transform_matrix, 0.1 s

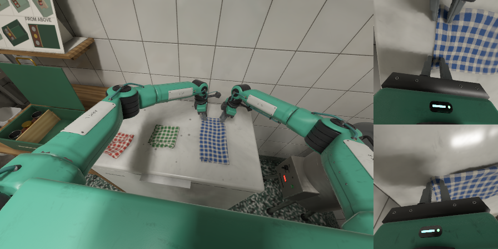R 702 -117 15, -6 26 -96, -100 -2 5, 21. L 701 -16 15, -6 -26 -97, -100 3 5, 20. Base. Head 9 52. Camera 131 11 654, 61 9 -79, 15 -99 0
right matrix: 0.010 -0.998 -0.057 0.702 -0.966 -0.025 0.258 -0.117 -0.259 0.052 -0.965 0.015; gripper: 0.021
left matrix: -0.013 -0.998 -0.058 0.701 -0.966 0.028 -0.255 -0.016 0.256 0.053 -0.965 0.015; gripper: 0.020
base: 0.000 0.000 0.000
head: 0.150 0.901

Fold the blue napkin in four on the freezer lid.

right matrix: 0.010 -0.998 -0.057 0.702 -0.966 -0.024 0.258 -0.118 -0.259 0.053 -0.964 0.012; gripper: 0.018
left matrix: -0.013 -0.998 -0.057 0.702 -0.967 0.027 -0.255 -0.016 0.256 0.052 -0.965 0.013; gripper: 0.017
